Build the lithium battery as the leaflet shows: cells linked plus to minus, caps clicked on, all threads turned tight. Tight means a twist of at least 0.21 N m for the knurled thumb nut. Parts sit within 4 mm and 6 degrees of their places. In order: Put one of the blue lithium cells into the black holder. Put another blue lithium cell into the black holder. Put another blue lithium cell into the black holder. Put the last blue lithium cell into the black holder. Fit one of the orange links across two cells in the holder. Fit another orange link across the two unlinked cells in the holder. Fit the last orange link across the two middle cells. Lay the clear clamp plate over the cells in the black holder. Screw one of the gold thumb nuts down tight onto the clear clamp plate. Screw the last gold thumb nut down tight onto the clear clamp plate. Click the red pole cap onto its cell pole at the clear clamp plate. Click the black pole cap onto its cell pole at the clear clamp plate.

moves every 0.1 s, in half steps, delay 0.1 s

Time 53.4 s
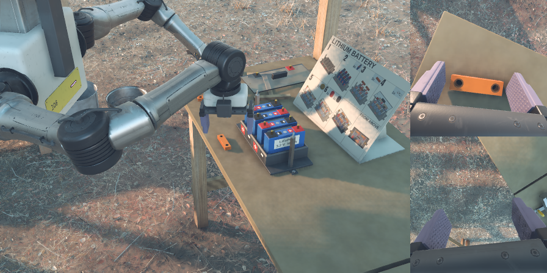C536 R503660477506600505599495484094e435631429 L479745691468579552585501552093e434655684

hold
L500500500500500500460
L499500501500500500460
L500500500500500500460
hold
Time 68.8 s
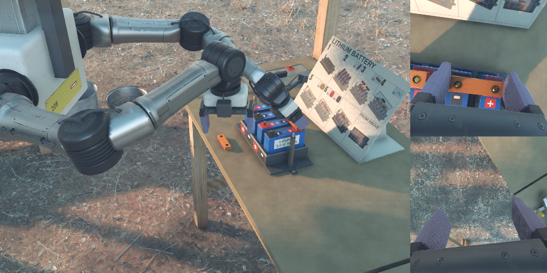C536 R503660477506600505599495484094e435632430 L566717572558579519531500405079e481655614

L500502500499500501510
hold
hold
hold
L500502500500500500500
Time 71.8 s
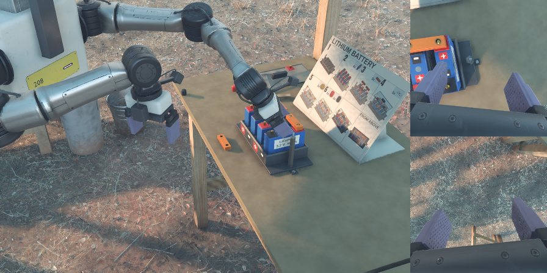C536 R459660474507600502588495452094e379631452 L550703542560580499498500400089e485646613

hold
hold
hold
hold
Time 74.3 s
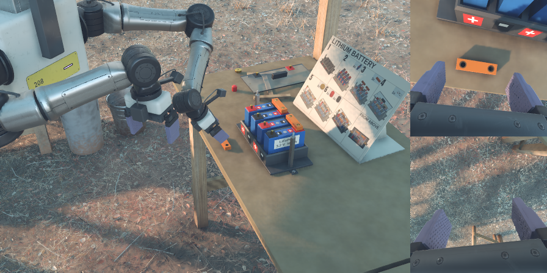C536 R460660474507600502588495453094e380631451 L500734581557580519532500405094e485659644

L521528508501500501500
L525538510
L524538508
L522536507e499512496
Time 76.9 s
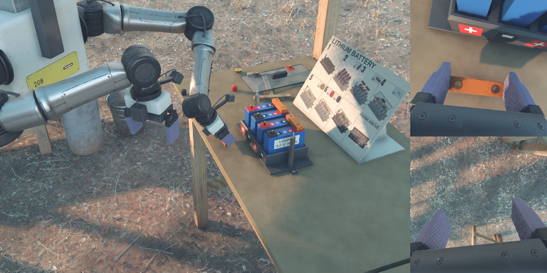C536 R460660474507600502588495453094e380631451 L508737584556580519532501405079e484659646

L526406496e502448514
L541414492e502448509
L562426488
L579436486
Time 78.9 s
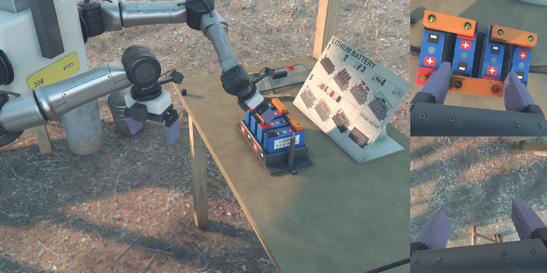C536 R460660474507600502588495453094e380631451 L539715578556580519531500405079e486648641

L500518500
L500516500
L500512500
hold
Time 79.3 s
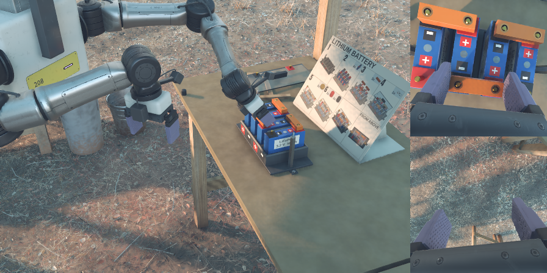C536 R460660474507600502588495453094e380631451 L539718578556580519531500405079e486650640

hold
L500500500500500500500
hold
hold
hold
L500500500500500500510
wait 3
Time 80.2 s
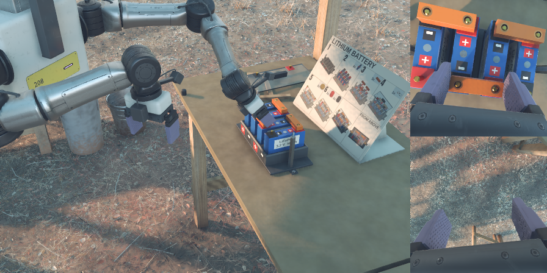C536 R460660474507600502588495453094e380631451 L539718578556580519531500405079e486650640

hold
hold
L501492501
L500472503
L502452511500500500460
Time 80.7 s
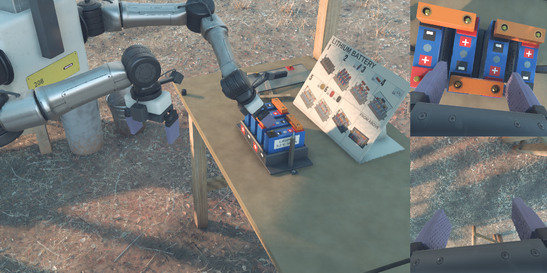C536 R460660474507600502588495453094e380631451 L539717578556580519531500405089e486650640

L506440524500500500460
L510442544501500499460
L515462567
L518484589503498497500
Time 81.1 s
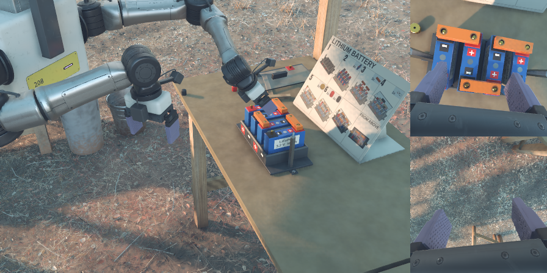C536 R460659473507600502588495453094e380631451 L540706583557580519531500405089e485645647

L521506607504498499460e479496573
L524518616504498499464e473498578
L525524620506496497500
L525524623
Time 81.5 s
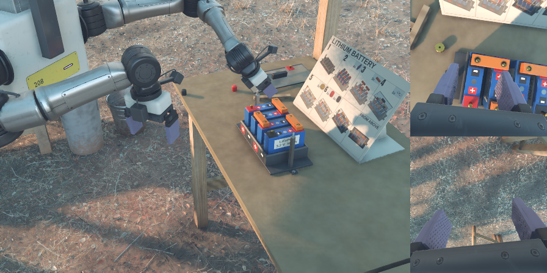C536 R460660474507600502588495453094e380631451 L545706604557579522532502405054e481644662

L523524622503498497500
L525524623504498496500
L525524620506498497500e469508555
L525524620504498499500e471502548
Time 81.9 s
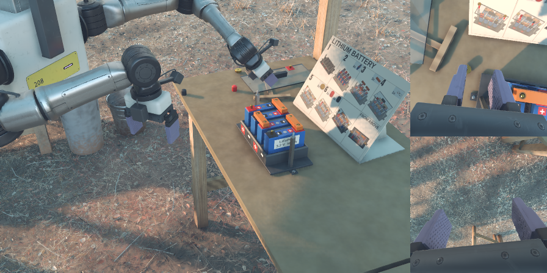C536 R460660474507600502588495453094e380631451 L551711634559577526534505406036e472647680

L525522620503498497500
L523522622506496497500
L523524622506496497500
L525524620506498497500
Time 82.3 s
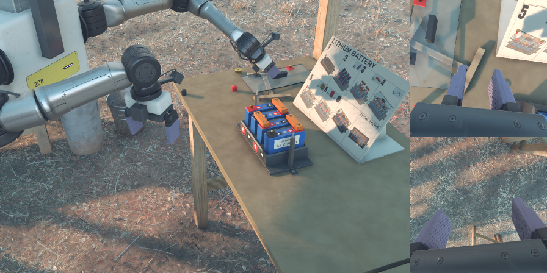C536 R460660474507600502588495453094e380631451 L556716656559575529536508407036e467648686

L526522622
L525522617503498497500
L520524603503498497500
L516528580503498497500e503506495
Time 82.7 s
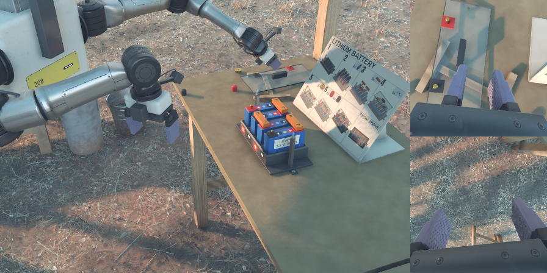C536 R460660474507600502588495453094e380631451 L562721685560573533538510408036e464652691

L509534546
L505530517501500499500
L500518503
hold
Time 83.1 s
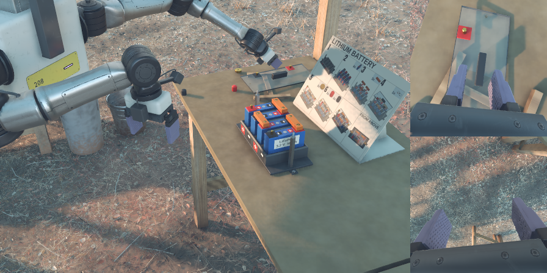C536 R460660474507600502588495453094e380631451 L563727693560572534538511408036e465653689

hold
L514516504
L527532506499498501500
L531542504
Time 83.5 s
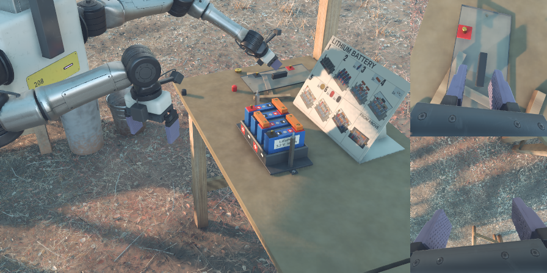C536 R460660474507600502588495453094e380631451 L565730694560572534538511408036e468656684

L529542506
L524540508
L518534508
L510520505
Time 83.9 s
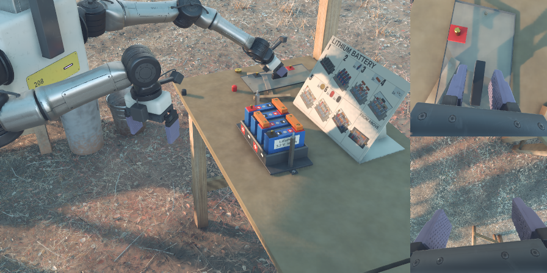C536 R460660474507600502588495453094e380631451 L571739696560573534539511408036e473665674

L504506502
hold
L501500501500500500464
L500500500
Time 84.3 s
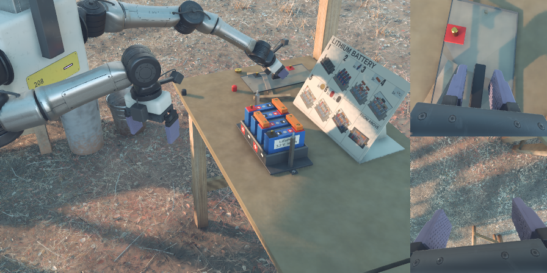C536 R460660474507600502588495453094e380631451 L572740696560573534539511408036e474666673

hold
hold
hold
hold
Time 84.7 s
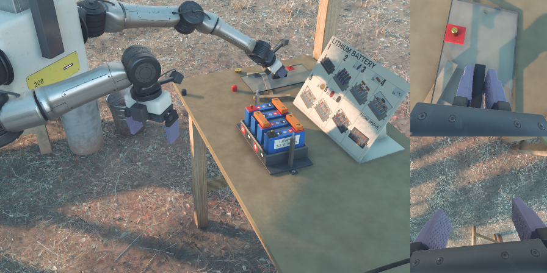C536 R460660474507600502588495453094e380631451 L572740696560573534539511408016e474666673

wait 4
L500500503
hold
hold
L499478501
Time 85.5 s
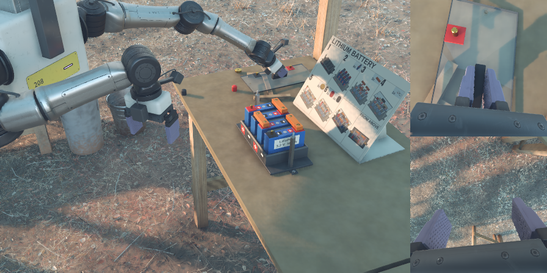C536 R460660473507600502588495453094e380631451 L572740696560573534539511408016e474666673

L499454501
L503420503
L503396500
L501384499
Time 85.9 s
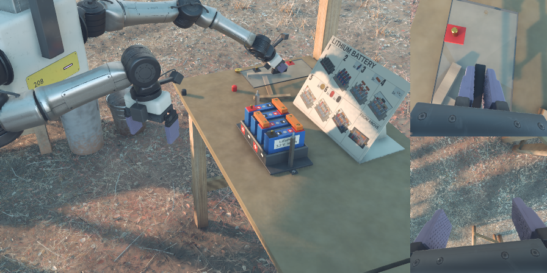C536 R460660474507600502588495453094e380631451 L571732696559573534539511408016e472659678

L500384500
L501388501e478456533
L503396500e483462523
L504420499
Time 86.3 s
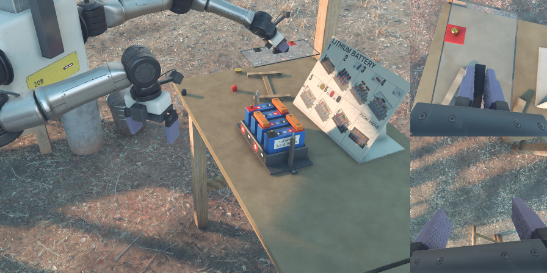C536 R460660474507600502588495453094e380631451 L571708696559573534539511408016e466649688

L501446499
L500472500
hold
hold
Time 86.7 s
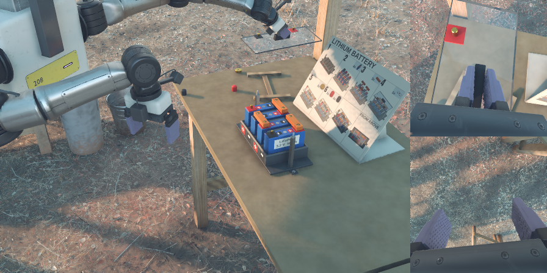C536 R460660474507600502588495453094e380631451 L571695696560573534539511408016e465645690

hold
hold
B503498502
B507494505
B513489508
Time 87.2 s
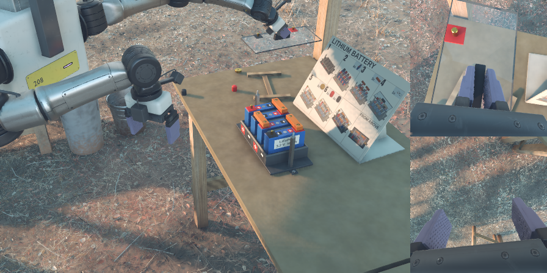C536 R461660473507600502588495453094e380631451 L571695697559573534539511409016e465645690

B518484511
B523480514
B528476517
B532471520
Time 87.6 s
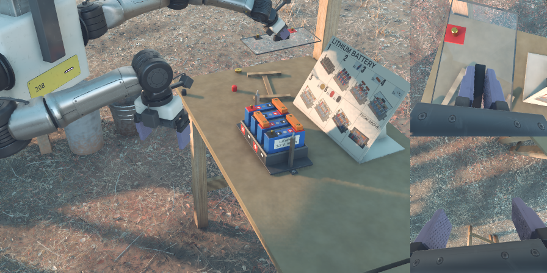C536 R468660467507600503590495456094e387631443 L571696694558573536542511410016e464645684

B536466523
B540463525
B543459527
B544454529
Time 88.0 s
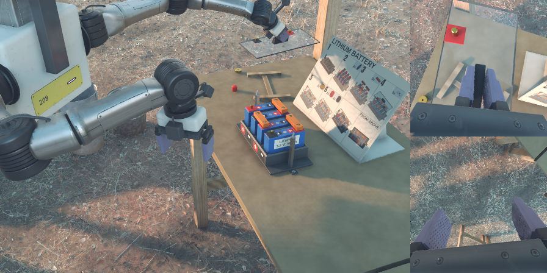C536 R484660452507600503593495463094e407631420 L569695687555573540549511414016e463645668

B545451531
B547449532
B547446533
B546443534
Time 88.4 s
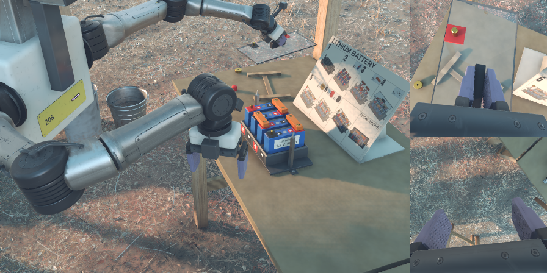C536 R499660438507600504596495471094e423631403 L565695679552573545556511418016e461645654

B545441534
B544440534
B542440534
B540440533
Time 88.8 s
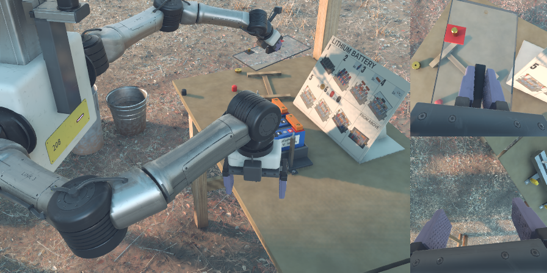C536 R517660421506600504598495481094e445631379 L558696667547573550564511424016e458645632

B537441532
B533443530
B530445529
B528448527
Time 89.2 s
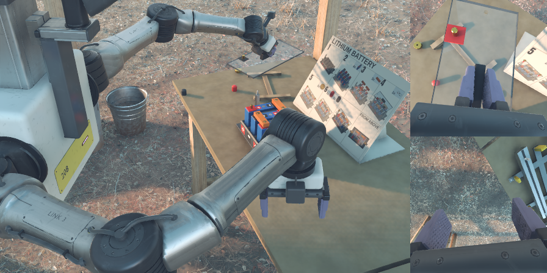C536 R534660405506600505599495491094e469631353 L549695653542573554572511431016e453645606

B524453525
B521457522
B517462520
B514467517
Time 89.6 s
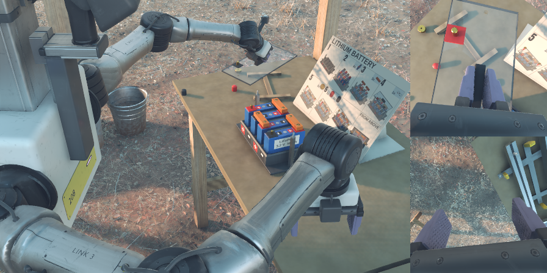C536 R544660396505600505600495497094e481631341 L543696645538573557576511436016e451645593

B512473514
B509479511
B505485507
B503492504
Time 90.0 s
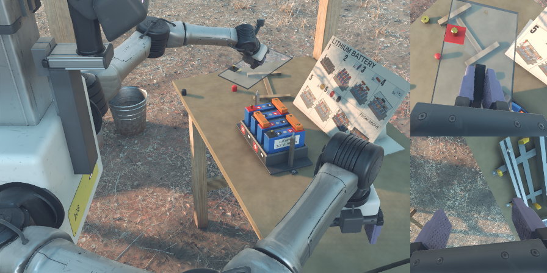C536 R550659390505600505600495501094e490631332 L539695639536573558578510439016e449645583

hold
hold
hold
hold
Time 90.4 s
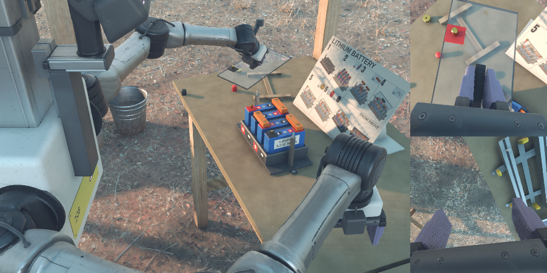C536 R550660390505600506600495501094e491631331 L539695639536573559579511439016e448645581

hold
hold
hold
hold
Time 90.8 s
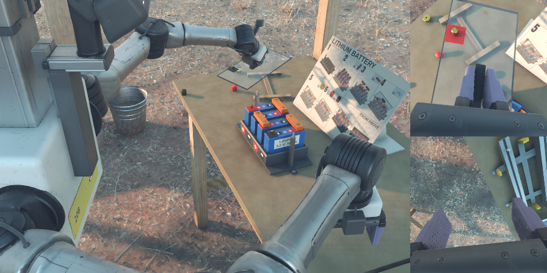C536 R550660390505600506600495501094e491631331 L539695639536573558579511439016e448645581

L503500476499488499500
L508502449500474497500
L514504417500458494500
L518506395499446493500
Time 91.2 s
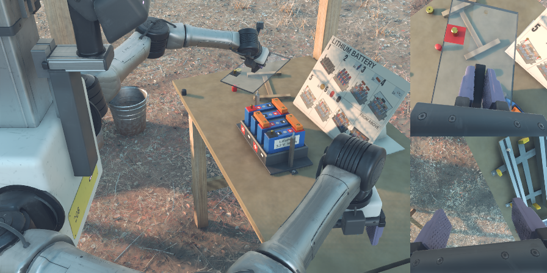C536 R550660390505600505600495501094e491631331 L540696629526572564588509454016e450645580

L518508382499440493500
L519508378500438494500e576492462
L518510376500436494500e582494453
L518508376502438493500e585502448
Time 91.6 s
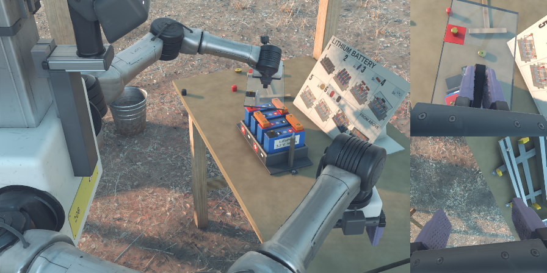C536 R550660390505600505600495501094e491631331 L543698607503572570600504492016e460644575

L514512390503444495500e574506447
L510514410502456496500
L507524445500472497500
L503530476500488500500
